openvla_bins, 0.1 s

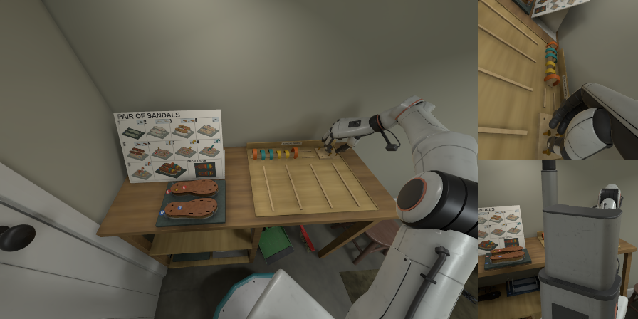R 457 -50 770, 13 49 86, -90 -31 31, 14, tips 21 48 177, 34 83 178, 9 84 178, -14 57 94, -30 55 85. Base. Head 43 46. Camera 1389, 0 -69 -72

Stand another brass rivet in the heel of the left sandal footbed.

128 130 130 128 128 128 26 128 128 128 128 128 128 128 128 128 128 128 128 128 128 128 128 128 128 128 128
